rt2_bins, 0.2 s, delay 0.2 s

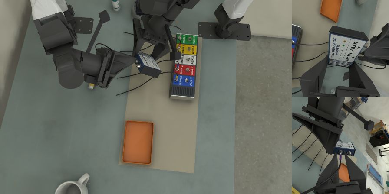R 287 -28 214, -2 84 -55, 54 47 70, 22. L 266 6 166, 38 -49 -78, 0 -84 54, 60. Camera 614 36 929, -29 -2 -96, -5 100 -1

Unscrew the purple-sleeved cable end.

0 128 128 128 129 129 126 181 128 128 128 128 128 128 87
